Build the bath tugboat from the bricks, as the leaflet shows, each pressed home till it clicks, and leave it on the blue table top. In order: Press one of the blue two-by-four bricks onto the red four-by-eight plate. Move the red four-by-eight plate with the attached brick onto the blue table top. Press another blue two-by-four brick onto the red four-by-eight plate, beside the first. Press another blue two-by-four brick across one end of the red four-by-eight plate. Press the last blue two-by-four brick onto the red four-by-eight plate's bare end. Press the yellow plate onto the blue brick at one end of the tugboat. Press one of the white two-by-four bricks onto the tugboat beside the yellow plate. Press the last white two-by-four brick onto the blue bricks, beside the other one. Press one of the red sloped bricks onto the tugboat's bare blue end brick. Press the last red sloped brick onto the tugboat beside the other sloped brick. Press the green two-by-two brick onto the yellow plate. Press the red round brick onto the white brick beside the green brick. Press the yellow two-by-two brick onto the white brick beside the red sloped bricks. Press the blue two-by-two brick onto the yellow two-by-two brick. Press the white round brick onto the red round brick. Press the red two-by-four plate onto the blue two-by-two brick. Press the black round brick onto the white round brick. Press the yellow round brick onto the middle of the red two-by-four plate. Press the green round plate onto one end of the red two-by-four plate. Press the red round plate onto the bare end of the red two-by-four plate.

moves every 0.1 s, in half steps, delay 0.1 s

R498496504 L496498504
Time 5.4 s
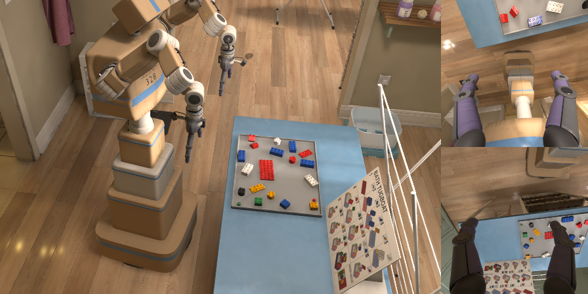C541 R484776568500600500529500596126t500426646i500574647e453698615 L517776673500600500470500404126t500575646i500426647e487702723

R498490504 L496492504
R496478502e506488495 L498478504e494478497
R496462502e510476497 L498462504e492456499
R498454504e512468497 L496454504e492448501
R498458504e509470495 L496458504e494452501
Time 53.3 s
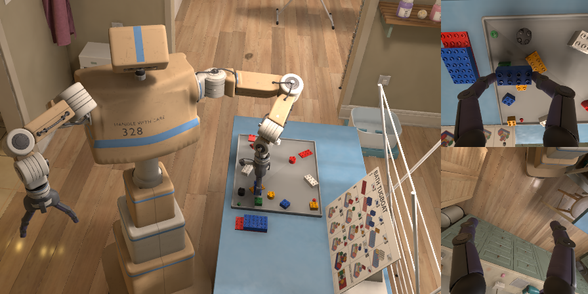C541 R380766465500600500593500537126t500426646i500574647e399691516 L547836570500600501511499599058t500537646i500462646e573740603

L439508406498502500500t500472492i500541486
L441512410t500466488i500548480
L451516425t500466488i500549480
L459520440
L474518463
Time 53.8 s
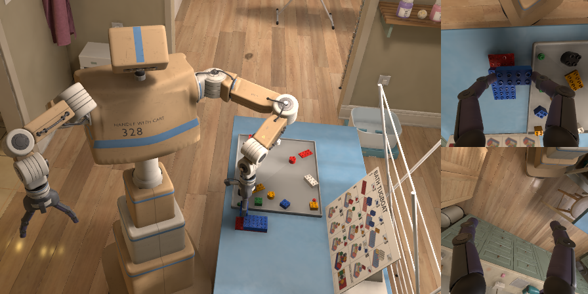C541 R380766465500600500593500537126t500426646i500574647e400691516 L532840547500600501511499599056t500535645i500462646e563744579

L486516482498502500500
hold
hold
hold
hold
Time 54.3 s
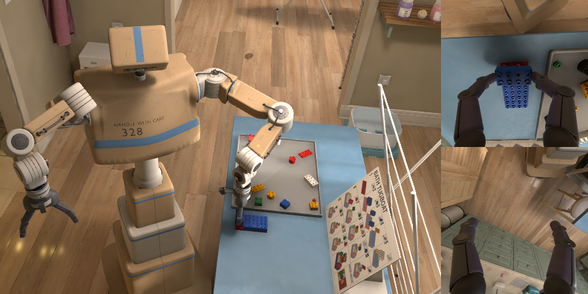C541 R380766465500600500593500537126t500426646i500574647e399690516 L530843543500600500512500599056t500535645i500462646e561746576

L500504502
L500510504498498498500
L500518504e498504496
L502522504e496512496
L502518502e496512496
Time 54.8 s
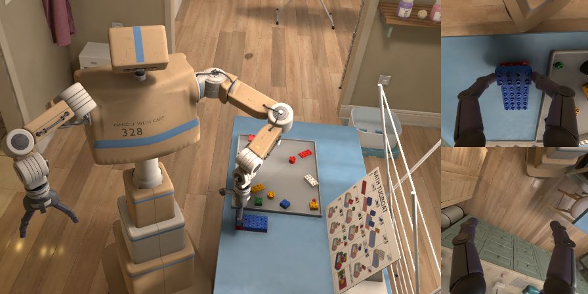C541 R380766465500600500593500537126t500426646i500574647e399691516 L530847543500600499511501599056t500535645i500462646e561747576

L502512502
L500508502
L500506502
L498508502
L498510502
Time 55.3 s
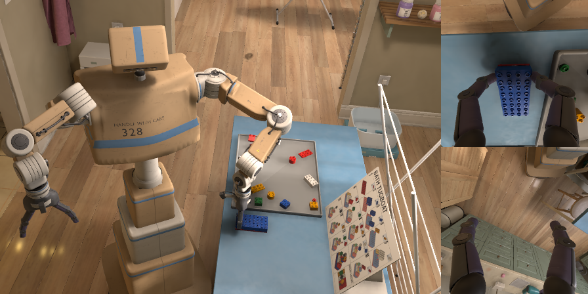C541 R380766465500600500593500537126t500426646i500574647e399691516 L531850543500600499511501599056t500535645i500462646e561749576

L498516502
L498520502
L500518502
hold
hold
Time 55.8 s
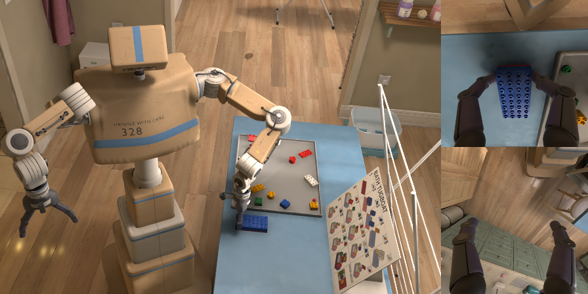C541 R380766465500600500593500537126t500426646i500574647e399691516 L531851543501600499511501599056t500536645i500463646e560750576

L498506504t500482496i500526494
L498498504t500499500i500500501
L498496504t500502500i500498500
L498494502t500504500i500497500
L498486502t500506500i500496500
L498478502t500506500i500496500
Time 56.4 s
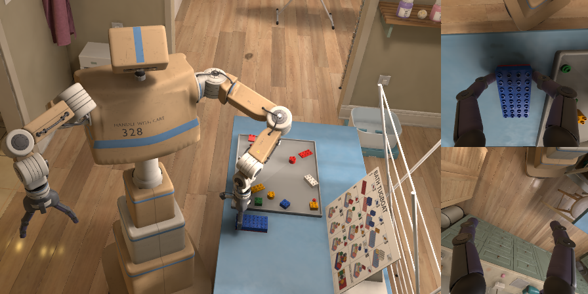C541 R380766465500600500593500537126t500426646i500574647e399691516 L531850543500600499511501599063t500539645i500460646e561749576

L498466502t500503501i500498501
L498458502
L498460502
L498468502
L498480502
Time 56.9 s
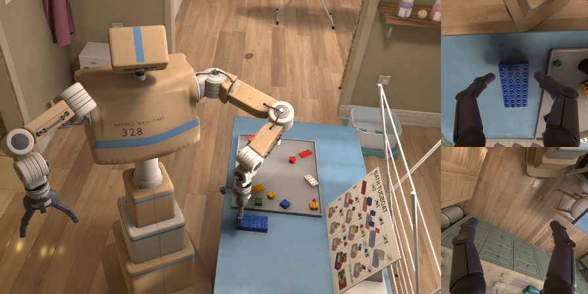C541 R380766465500600500593500537126t500426646i500574647e399691516 L531842543500600499511501599070t500544646i500457647e562744577

hold
hold
hold
Lt500502500i500498500
Lt500509502i500491501
Lt500518503i500480502
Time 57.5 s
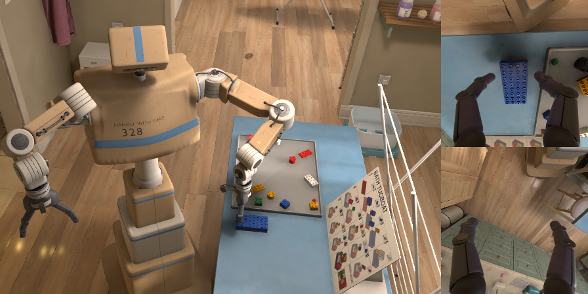C541 R380766465500600500593500537126t500426646i500574647e399691516 L531840543500600499511501599075t500546647i500455647e562744577

Lt500523501i500474500
Lt500520499i500478498
Lt500513498
Lt500508498
hold
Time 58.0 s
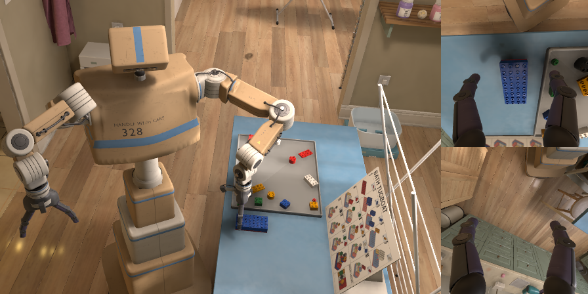C541 R380766465500600500593500537126t500426646i500574647e399691516 L530840543500600499511501599126t500574647i500427647e562744577

Lt500501499i500499500
L500494502t500488500i500512500
L500490504500502500500
L501488510500508500500t500489500i500511500
L504488518500516500500t500492499i500510499
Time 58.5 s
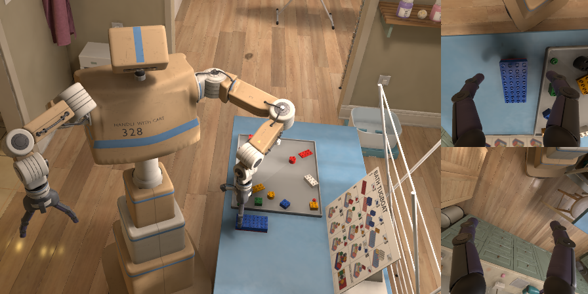C541 R380766465500600500593500537126t500426646i500574647e399691516 L531839544500600499514501599108t500563646i500439647e563743578

L509488525500524500500t500494500i500511500e510486515
L514488531500532500500t500495500i500511500
L516490536500538500500t500494500i500512499
L517492542500544500500t500493500i500512495
L519494546500548500500t500492500i500512491
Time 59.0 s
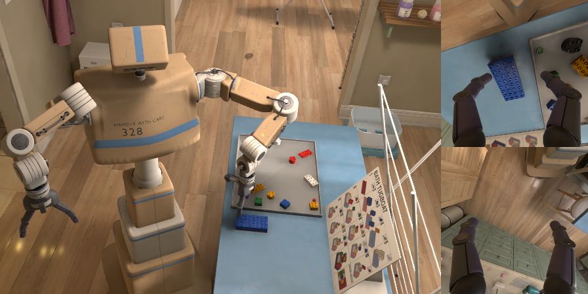C541 R380766465500600500593500537126t500426646i500574647e399690516 L535837552500600499543501590081t500553646i500456645e567740586

L520496548502550500500t500492500i500513485
L520498548502550500500t500492497i500511488
L519500546502550500500t500492494i500510493
L520502548500550500500t500492491i500503498
L520502548500550500500t500489487i500504499
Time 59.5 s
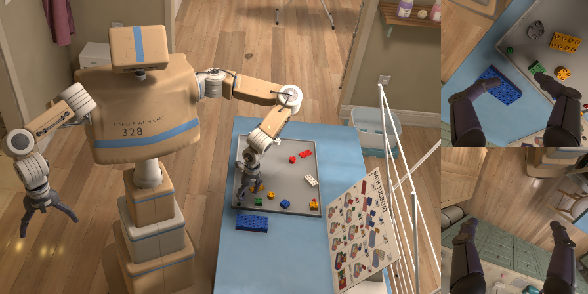C541 R380766465500600500593500537126t500426646i500574647e399690516 L541837564499600499579501561051t500540641i500472631e572740599

L520502548500550500500t500489489e509494545
L520504548502552500500t500491493i500502500
L519506546500552498500t500494498
L520508550500552498500t500501504i500508497
L520508548500550500500t500506503i500501500
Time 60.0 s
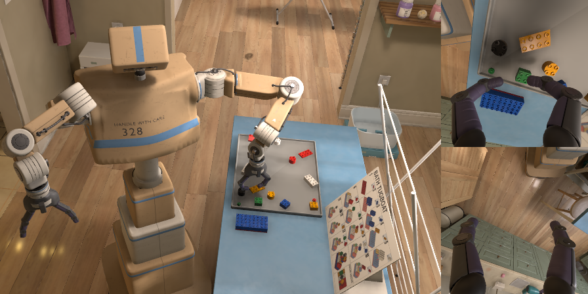C541 R380766465500600500593500537126t500426646i500574647e399691516 L546839577500600499598500518036t500528631i500475630e574740613

L519510546502548500500t500498499
L517514544502546498500
L515516539500542498500
L512518533500536500500i500499500
L511518525500526500500
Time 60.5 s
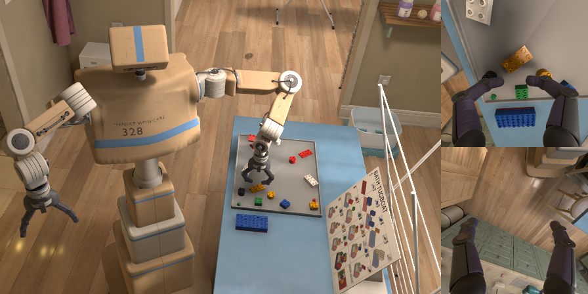C541 R380766465500600500593500537126t500426646i500574647e399691516 L551844587500600500598500479034t500526630i500475630e574742625

L506518517500518498500
L501514510
L498506504500504500500
hold
hold
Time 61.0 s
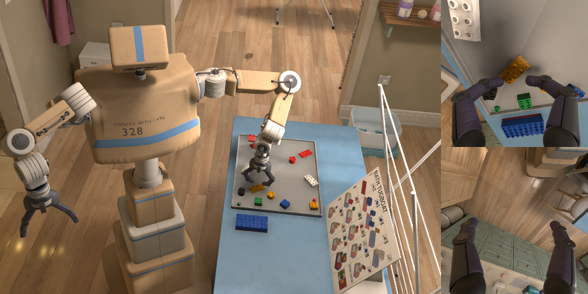C541 R380766465500600500593500537126t500426646i500574647e399691516 L553848590500600500595500470034t500526630i500475630e573743626

hold
L496504502
L494512503e500514500
L496520502e500518496
L496524502e501514488
L496520500
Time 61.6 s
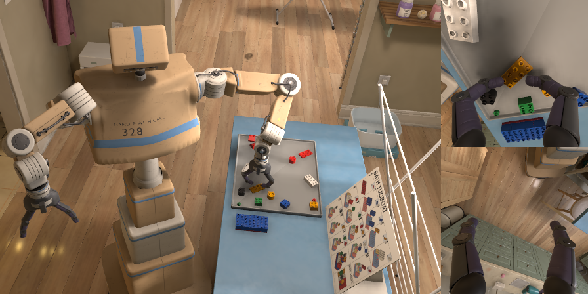C541 R380766465500600500593500537126t500426646i500574647e399691516 L552852590500600501595500470034t500526630i500475630e573745625

L496512500t500495500i500505500
L498504500
L498500502i500505500
Lt500497500i500505500
Lt500502499i500502499
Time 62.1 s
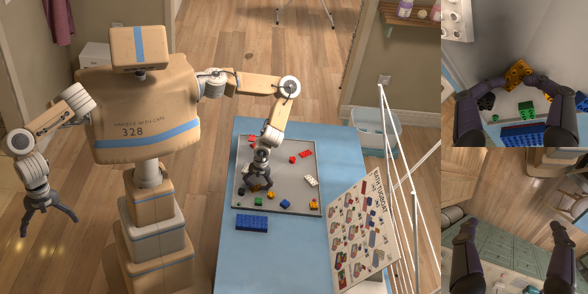C541 R380766465500600500593500537126t500426646i500574647e399691516 L552854590500600500595500470026t500522631i500479631e573746624

Lt500499498i500505497
hold
L498490500t500496499i500505499
L496480498500498500500t500495499i500506499
L490468485498492500500t500495498i500507498
L486462469500484500500t500494497i500509496
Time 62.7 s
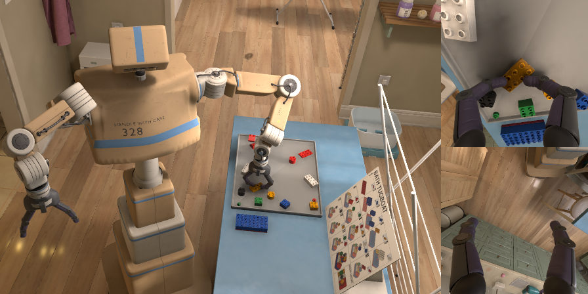C541 R380766465500600500593500537126t500426646i500574647e399691516 L552851589500600500596500473025t500522630i500480631e573745625

L480464448500470500500i500510495
L477468424500458500500t500493497i500511495
L479476408502450500500
L487482403502446500500
L497486402500444498500e485498407
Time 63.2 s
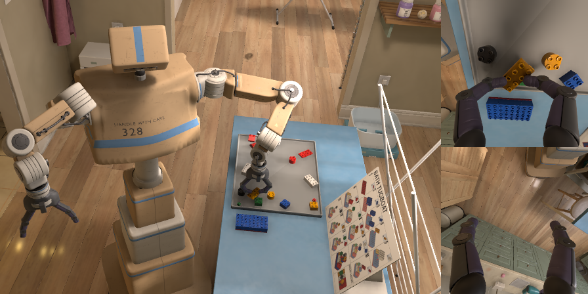C541 R380766465500600500593500537126t500426646i500574647e399691516 L547844569500600500600500510025t500522630i500480631e573745606

L507490401500442498500e479498410
L515498406500446500500e477502422
L522502411498448500500e476506434
L524508429498458498500
L522512449498470498500
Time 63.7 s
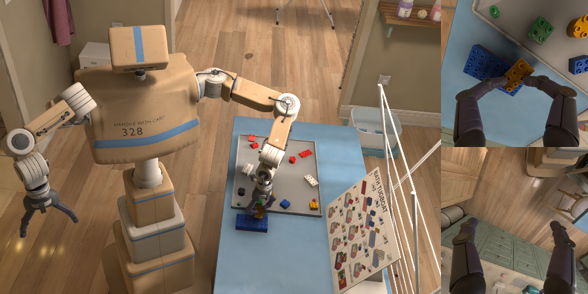C541 R380766465500600500593500537126t500426646i500574647e400690516 L552844544500600501584500555025t500522630i500480631e567746587

L515512470498482500500
L508510485498490500500
L502506496
L500500502500500498500
L498498504500500498500
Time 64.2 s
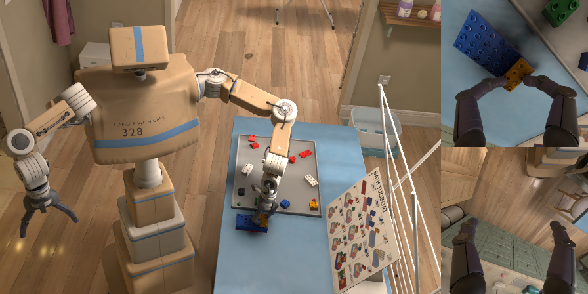C541 R380766465500600500593500537126t500426646i500574647e400690516 L554847540500600500578500562025t500522630i500480631e565748584

L498496502
hold
L500498502498500498500
L502502502496500498500
hold
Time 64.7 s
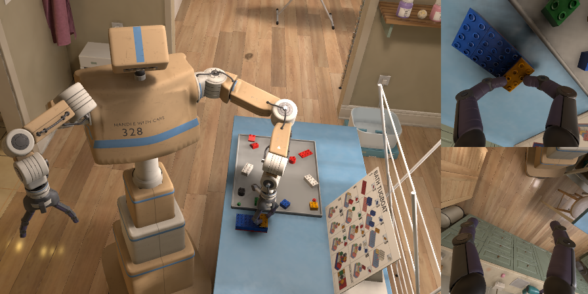C541 R380766465500600500593500537126t500426646i500574647e399690516 L555848540501600499578500562025t500522630i500480631e566748585

L498500502
L498502500
L498504500
L498506502
L498510502
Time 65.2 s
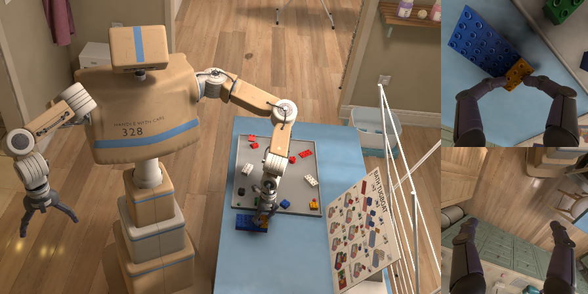C541 R380766465500600500593500537126t500426646i500574647e399690516 L555849540501600498578501562025t500522630i500480631e566749585

L498516502
L498518502
L498522504
L498524504
hold
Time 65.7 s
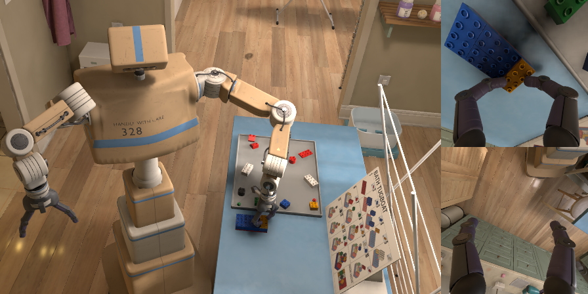C541 R380766465500600500593500537126t500426646i500574647e399691516 L555850540501600498578501562027t500523628i500480628e565750584

L498520504
hold
hold
L498506504t500496500i500506500
L498494504t500500501i500501500
L498490504t500502500i500499500
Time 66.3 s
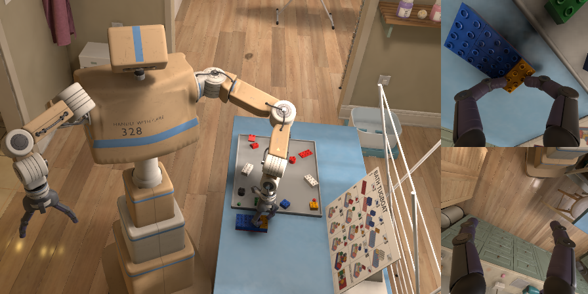C541 R380766465500600500593500537126t500426646i500574647e399691516 L555850539501600498578501562026t500523628i500480629e565750584

L498490504
L498484504t500501499
L498478502t500500501i500497501
L498466500
L496456500i500497502
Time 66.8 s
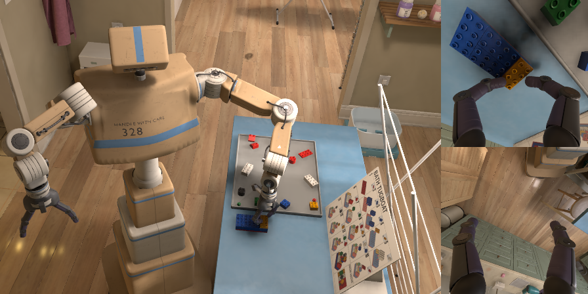C541 R380766465500600500593500537126t500426646i500574647e399690516 L555846540501600498578501562030t500525629i500478629e566747585

L498458502t500500501
L498468502i500498501
L498482502
hold
hold
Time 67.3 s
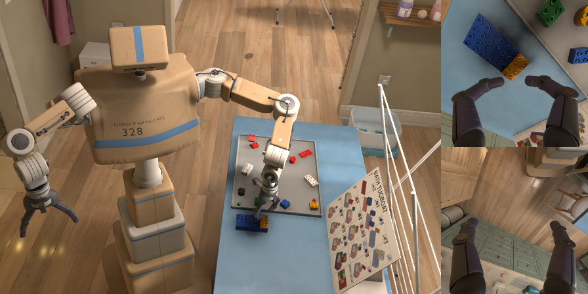C541 R380766465500600500593500537126t500426646i500574647e399690516 L555839540501600498578501562033t500525630i500476630e567744587

hold
Lt500501501
Lt500506506i500494506
Lt500516513i500479515
L496496500t500533516i500462516
Lt500541510i500458510
hold
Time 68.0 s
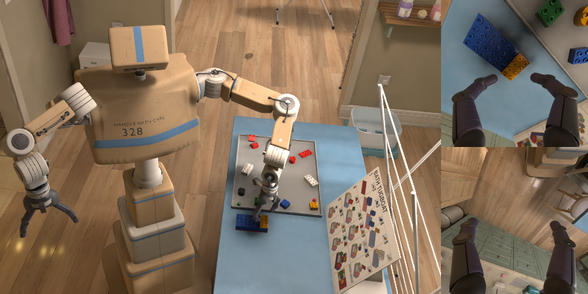C541 R380766465500600500593500537126t500426646i500574647e399690516 L555839540501600498578501562085t500550646i500447647e567744587

Lt500517499i500486499
Lt500506499
hold
L498496504t500495500i500506500
L499490506t500488500i500512500
L500484514500498500500t500488500
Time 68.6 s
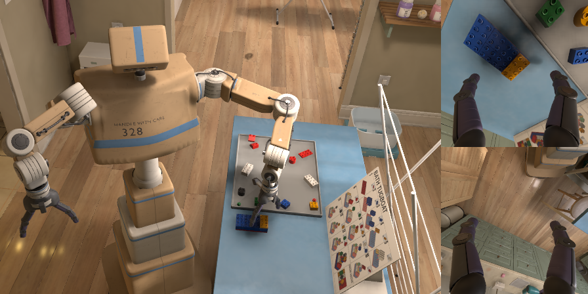C541 R380766465500600500593500537126t500426646i500574647e399690516 L555839540501600498578501562119t500569647i500433647e567744587

L502480532500496500500t500490499i500510499
L504478552500492500500t500493499i500510499e517484538
L507480574500488500500t500495500i500511500
L505484592502486500500t500495500i500512500
L500488605502486500500t500494500i500505500
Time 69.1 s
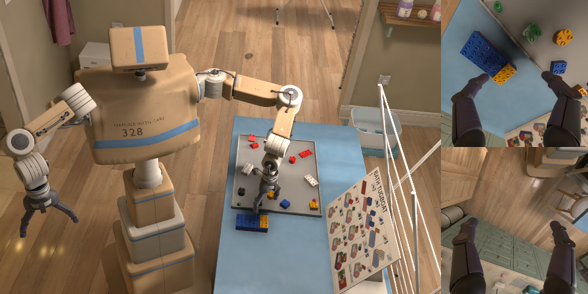C541 R380766465500600500593500537126t500426646i500574647e399691516 L556834555501600498573501568090t500556646i500449647e572741601

L496492607502486502500t500493500i500505500
L493496610502484502500i500501500
L486500608502484502500t500501501i500507500
L482502605502484500500t500499500i500502500
L478504605502484500500t500497500
